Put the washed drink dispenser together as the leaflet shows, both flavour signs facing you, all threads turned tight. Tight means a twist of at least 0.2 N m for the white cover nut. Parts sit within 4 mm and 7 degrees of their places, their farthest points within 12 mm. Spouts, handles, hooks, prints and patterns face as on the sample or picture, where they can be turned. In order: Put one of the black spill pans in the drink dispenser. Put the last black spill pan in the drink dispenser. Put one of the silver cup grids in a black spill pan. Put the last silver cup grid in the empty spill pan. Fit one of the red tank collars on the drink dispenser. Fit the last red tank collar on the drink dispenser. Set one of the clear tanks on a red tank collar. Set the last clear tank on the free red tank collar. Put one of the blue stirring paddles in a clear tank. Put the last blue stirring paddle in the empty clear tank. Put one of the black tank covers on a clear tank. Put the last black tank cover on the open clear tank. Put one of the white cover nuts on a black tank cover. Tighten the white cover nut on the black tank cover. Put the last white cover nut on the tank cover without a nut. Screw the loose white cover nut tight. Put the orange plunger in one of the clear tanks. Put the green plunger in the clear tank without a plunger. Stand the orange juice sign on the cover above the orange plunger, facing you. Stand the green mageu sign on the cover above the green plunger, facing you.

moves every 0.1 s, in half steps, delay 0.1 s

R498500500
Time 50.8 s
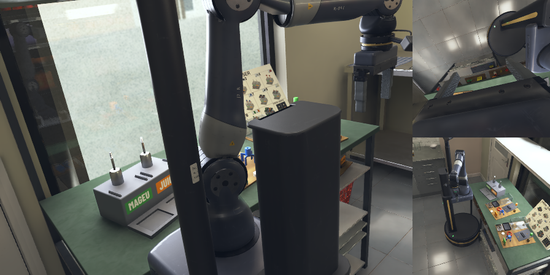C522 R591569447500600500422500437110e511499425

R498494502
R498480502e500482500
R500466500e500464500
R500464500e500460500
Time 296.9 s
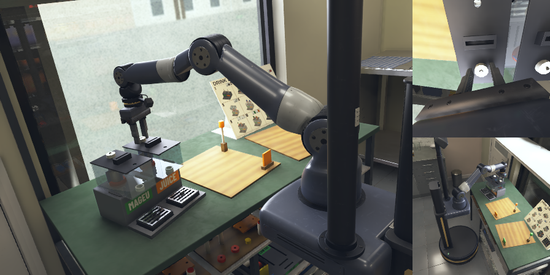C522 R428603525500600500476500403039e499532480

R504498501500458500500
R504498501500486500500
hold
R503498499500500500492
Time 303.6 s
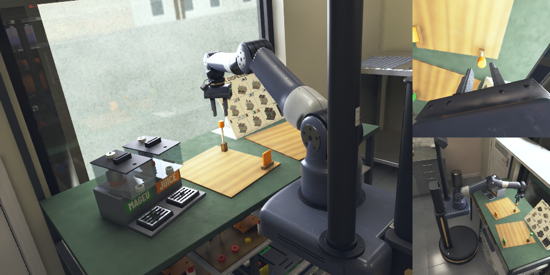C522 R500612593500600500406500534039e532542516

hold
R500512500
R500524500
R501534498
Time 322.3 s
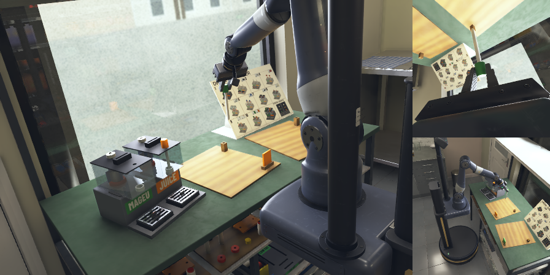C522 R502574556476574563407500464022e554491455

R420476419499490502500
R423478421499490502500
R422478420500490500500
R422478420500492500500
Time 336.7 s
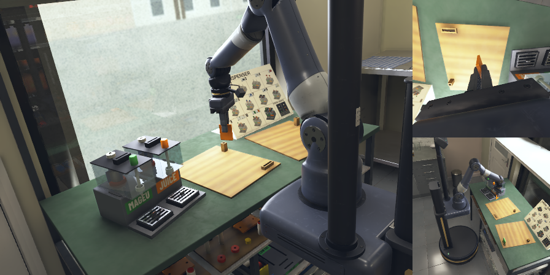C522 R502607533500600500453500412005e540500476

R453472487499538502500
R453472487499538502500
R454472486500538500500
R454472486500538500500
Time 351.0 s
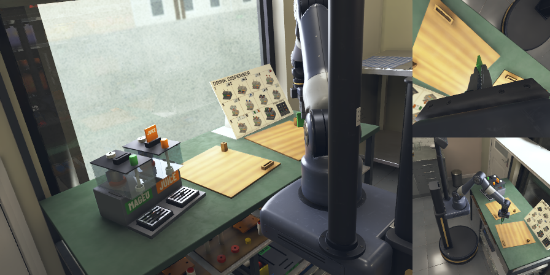C522 R576615566501600500490501400005e569510497

R401470449499538502500
R403470450499538502500
R403470450499538502500
R402472452499540502500
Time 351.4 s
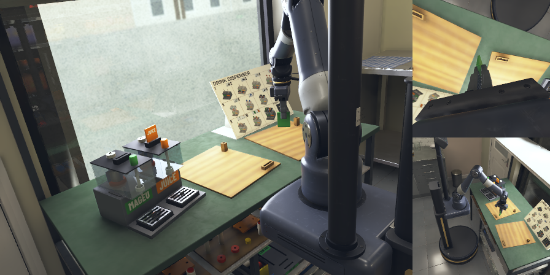C522 R554609556500600500463500407005e560503487

R402472452500540500500
R403472450500538500500
R403472450499538502500
R403472450499538502500
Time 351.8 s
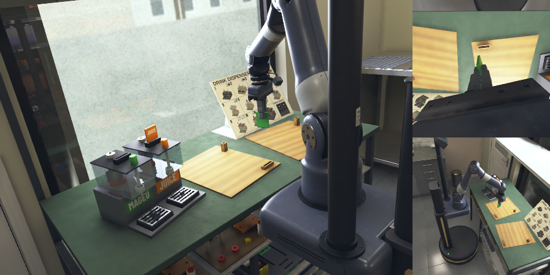C522 R533603545500600500437501422005e552499478

R404470453499538502500
R402470452499540502500
R403472450500538500500
R405472452500538500500
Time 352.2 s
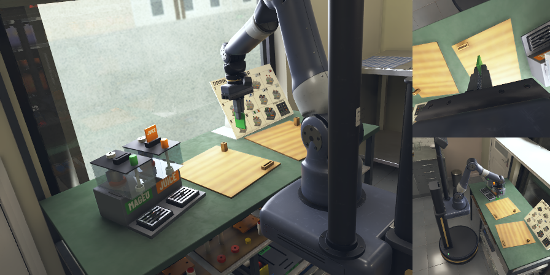C522 R512597535501600500418501443005e546497471

R405472452501538503500
R405472452499538502500
R405472452499538502500
R402472452500540500500
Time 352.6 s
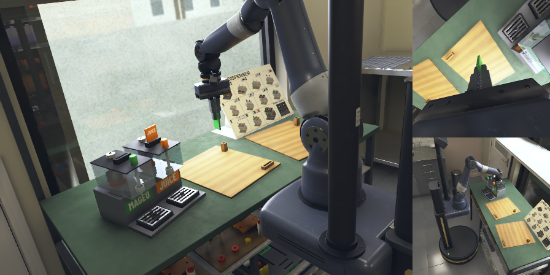C522 R491591525500600500405500468005e540497467

R403472450500540500500
R405472452499538502500
R405472452501538503500
R405472452501538503500
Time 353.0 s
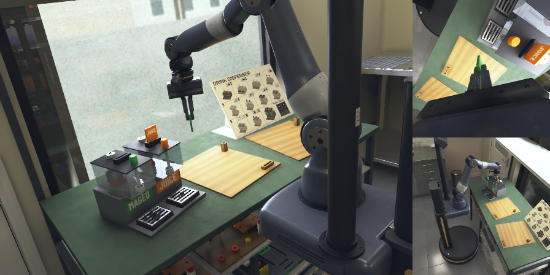C522 R472586515500600500400500493005e534498465

R406472453500538500500
R405472452500540500500
R405474452499538502500
R405476452499538502500
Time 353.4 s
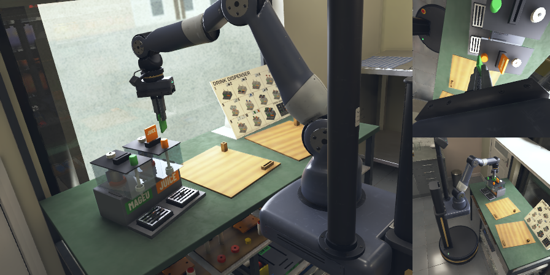C522 R448579504501600500403500526005e520504464

R405478452499538502500
R405488452502538501500
R411500453502538501500
R425524461499532502500
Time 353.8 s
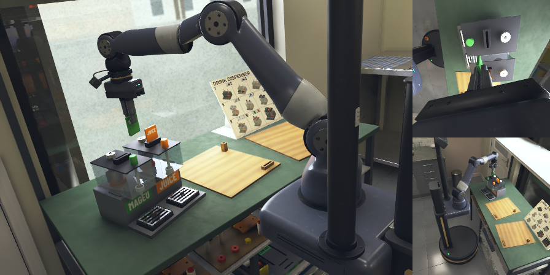C522 R427577493501600501415500552005e505515462

R448542474499522502500
R473542486499512502500
R493532495
R503518499
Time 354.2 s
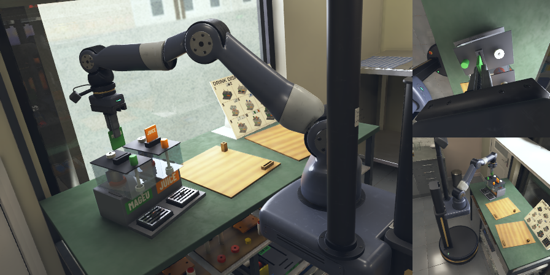C522 R419584490500600500421500561005e498521462

R504508501
R504502501
hold
hold
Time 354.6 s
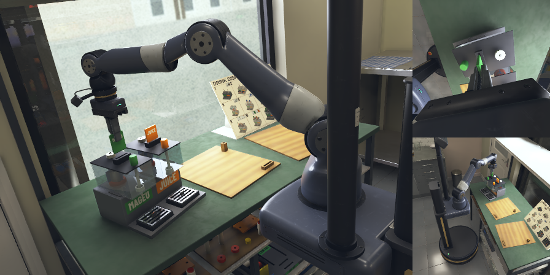C522 R419587490500600500421500561005e498521462

hold
hold
hold
R506498502
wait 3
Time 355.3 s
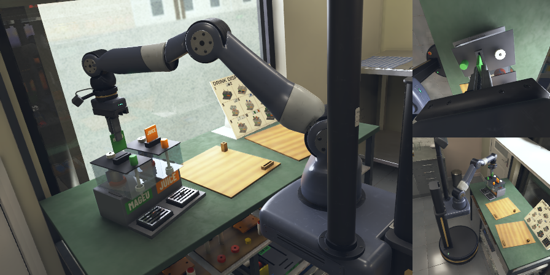C522 R420587490500600500421500561005e499521462

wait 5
R504506498
R502514497
R501514498
R501512498
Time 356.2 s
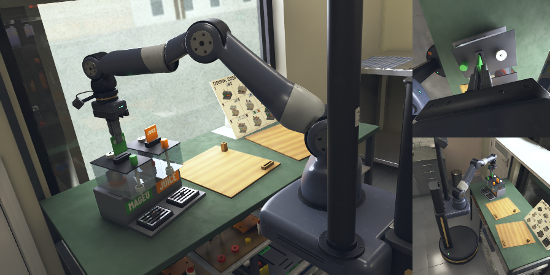C522 R419589490500600500421500561005e498521462

R503510499
R503510499
R504512501
R503514499
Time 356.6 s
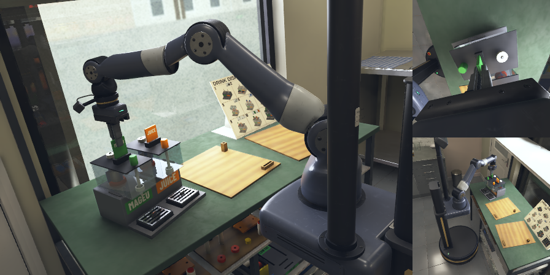C522 R419592490500600500421500561005e498522462

R503516499
R503514499
R504508501
hold
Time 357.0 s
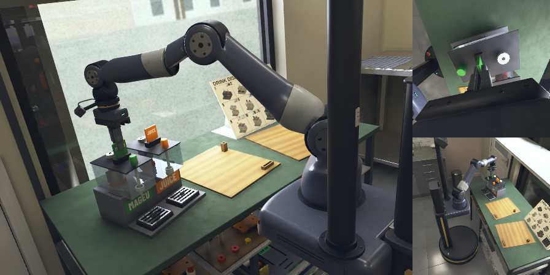C522 R419594490500600500421500561005e498522462

hold
R503492499
R503478499
R503464499
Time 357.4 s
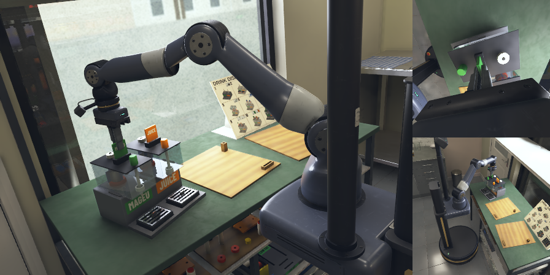C522 R419593490500600500421500561005e498522462

R504462501
R503472499
R503482499
hold
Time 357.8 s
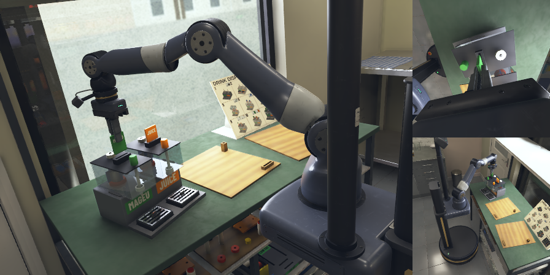C522 R419587490500600500421500561005e499521462

hold
hold
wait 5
R503510499
R503520499
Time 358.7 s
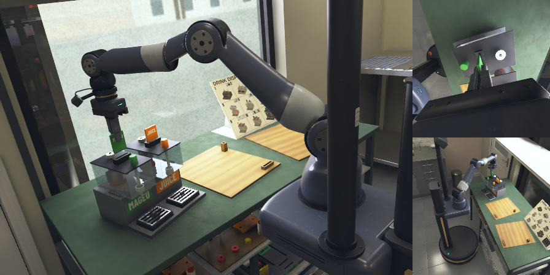C522 R419587490500600500421500561005e499521462

R503522499
R503518499
R504518501
R503516499
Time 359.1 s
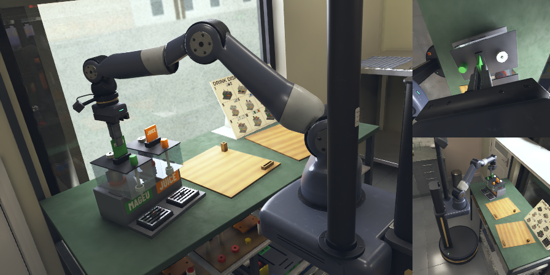C522 R419592490500600500421500561005e498521462

R503514499
R503512499
R504508501
hold
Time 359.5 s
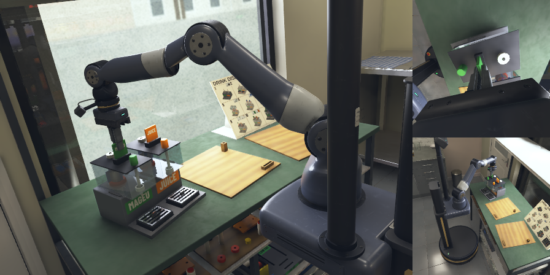C522 R419594490500600500421500561005e498522462

hold
R503492499
R503478499
R503464499
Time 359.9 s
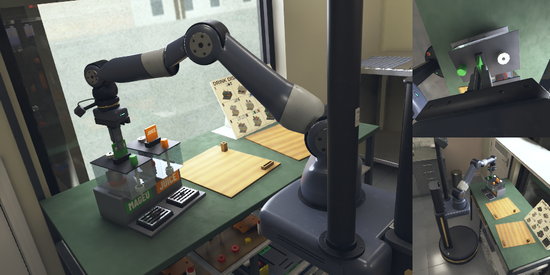C522 R419593490500600500421500561005e498522462

R504462501
R504470501
R502482501
hold
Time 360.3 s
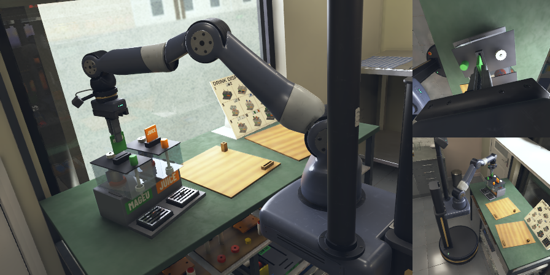C522 R420587490500600500421500561005e499521462

hold
hold
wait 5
R504508498
R504520498500502500500
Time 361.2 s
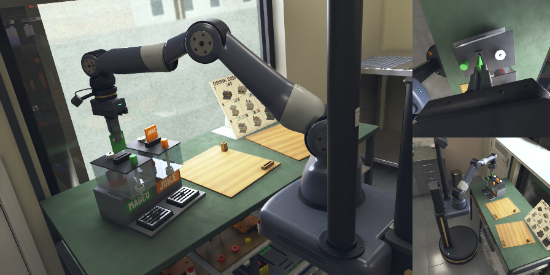C522 R419587490500600500421500561005e498521462

R503522499
R502518501500500500500
R504518501
R506518499
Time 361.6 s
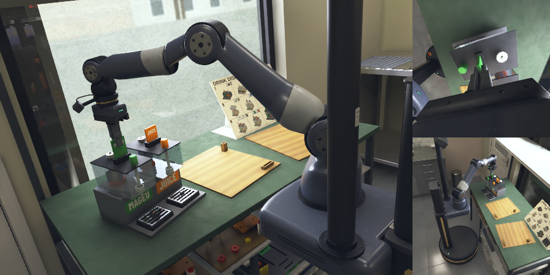C522 R419592490500600500421500561005e498522462

R503516499
R503512499
hold
R503506499
hold
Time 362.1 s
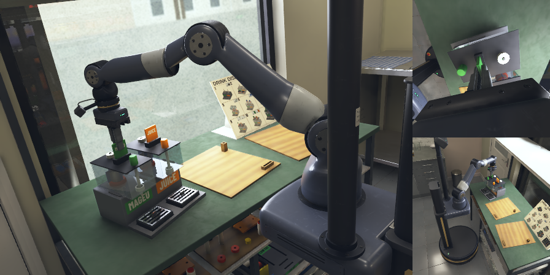C522 R419594490500600500421500561005e498522462

hold
R503492499
R503478499
R503464499
R504460501
R504470501
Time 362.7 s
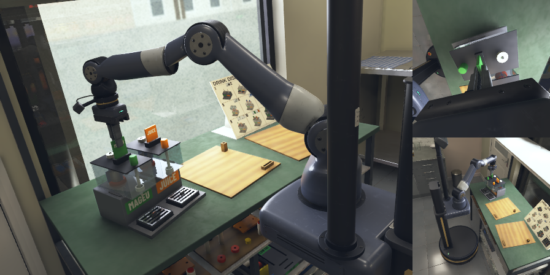C522 R419590490500600500421500561005e498521462

R503482499
R503492499
hold
hold
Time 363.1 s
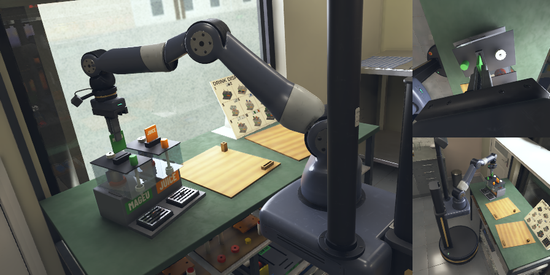C522 R419586490500600500421500561005e498521462

hold
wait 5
R503512499
R503524499
R503526499
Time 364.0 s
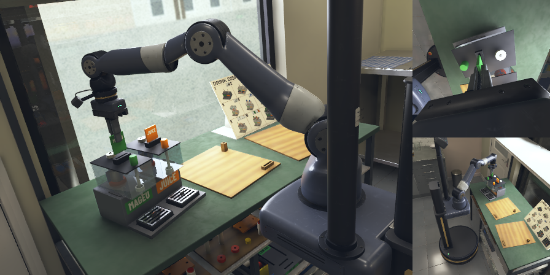C522 R419589490500600500421500561005e498521462

R503522499
R506520499
R504520501
R503518499
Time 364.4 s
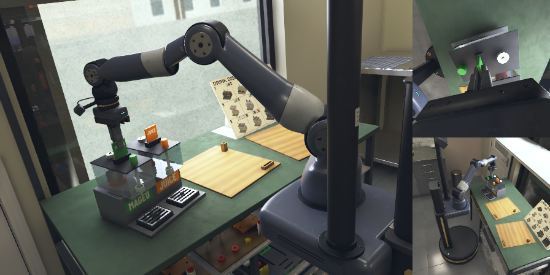C522 R419594490500600500421500561005e498522462

R503518499
hold
R503518499
R503518499498500499500
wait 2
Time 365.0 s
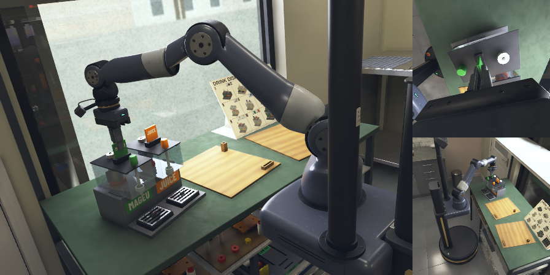C522 R419594490500600500421500561005e498522462

R503524499
R503528499
R503530499
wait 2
R503536499
R503540499
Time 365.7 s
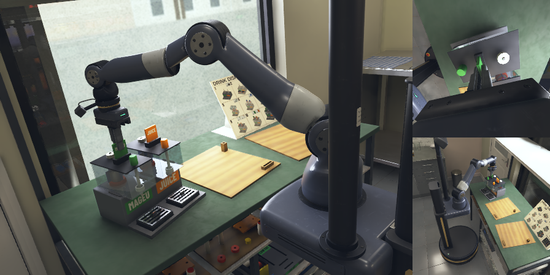C522 R419594490499600500421499561005e498522462

R503542499
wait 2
R503530499
R503520499
R503510499
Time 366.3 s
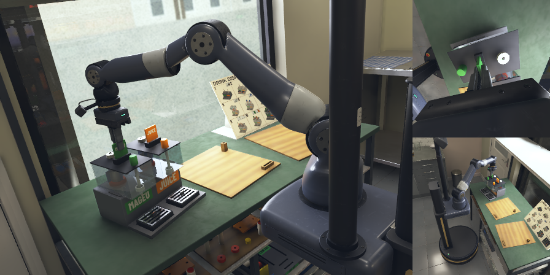C522 R419594490499600500421499561005e498522462

R503500499498500499510
R503498499
hold
hold
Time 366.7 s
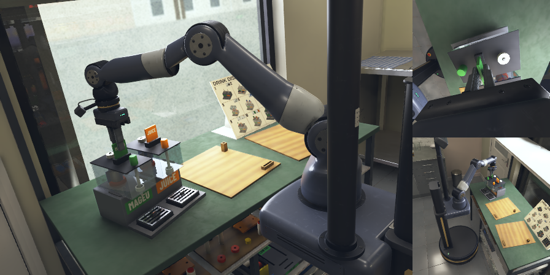C522 R419594490500600499421500561015e498522462

R504494501
R504480501
R503464499500500500540
R503446499500500500540
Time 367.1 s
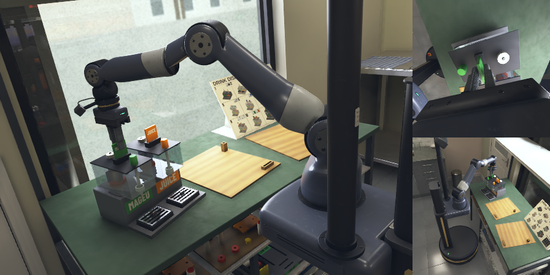C522 R419592490500600499421500561015e498521462

R507432497500500500540
R519420494500500500540
R532414488500500500540
R546426483500500500540
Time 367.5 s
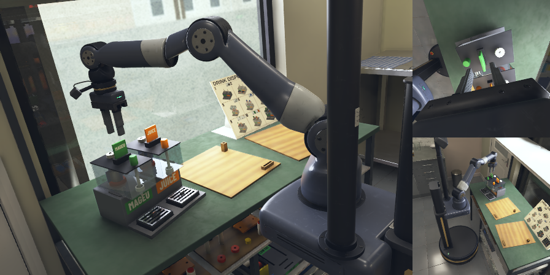C522 R422577489500600499421501561050e502517461

R551450479500500500540
R540472484500500500540
R526486491500500500538
R512496496
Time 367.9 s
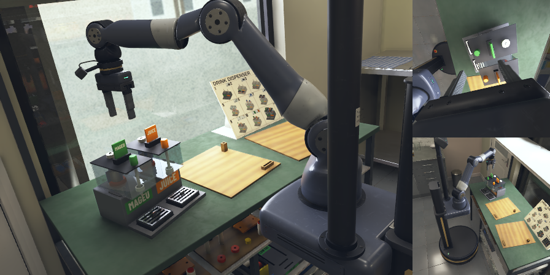C522 R430567485500600500421500561086e510509458

hold
R504498501
hold
hold
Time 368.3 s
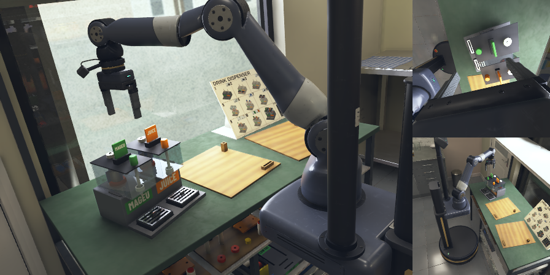C522 R431567485500600499421500561110e510509458

hold
hold
hold
hold
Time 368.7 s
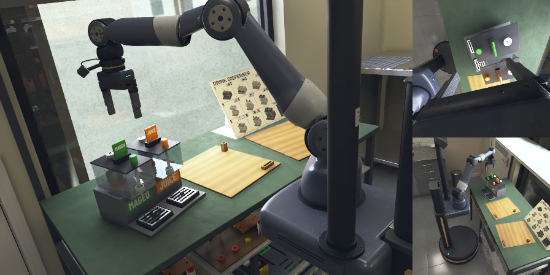C522 R431567485500600499421500561110e511509458

hold
hold
hold
hold
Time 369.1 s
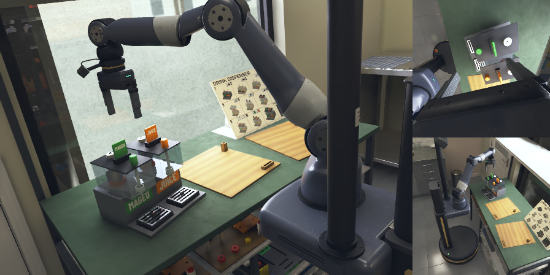C522 R431567485500600499421500561110e511509458

done
